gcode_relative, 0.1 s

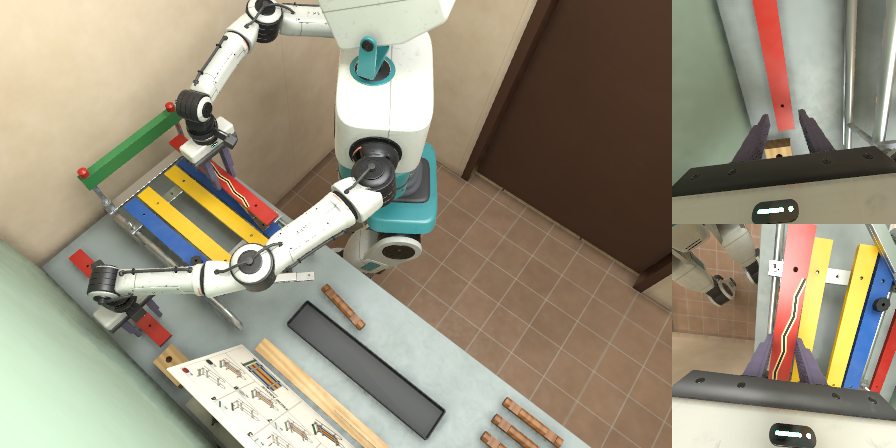R 430 139 188, -7 5 -100, 60 80 0, 39. L 580 496 65, 1 0 -100, -59 -81 -1, 54. Base. Camera 102 820 1255, 2 -47 -88, -100 -8 2

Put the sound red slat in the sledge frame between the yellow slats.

T1 G91 G1 X-0.2 Y2.2 Z0.3 A-0.1 B0.1 C0.4 S19.5
T2 G91 G1 X-2.8 Y2.9 Z0.1 A0.0 B0.3 C0.4 S54.2
